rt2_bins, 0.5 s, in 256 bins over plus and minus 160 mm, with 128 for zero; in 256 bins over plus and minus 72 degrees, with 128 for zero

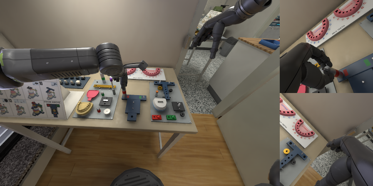R 507 -358 1107, 0 0 -100, 100 0 0, 96, tips 15 -12 123, 21 106 124, 4 106 125, -13 107 122, -28 104 102. L 541 -21 921, -1 0 -100, -99 17 1, 14, tips 16 -31 124, 24 -59 125, 6 -61 125, -10 -40 60, -21 -40 55. Base. Camera 171 -20 1251, 67 -16 -72, -20 -98 4

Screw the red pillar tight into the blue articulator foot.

0 128 128 128 128 128 128 0 128 128 128 128 128 128 128 128 128 128 128 128 128 128 128 128 129 128 128 128 41 255 128 128 128 128 128 128 128 128 128 128 127 127 128 127 126 128 128 128
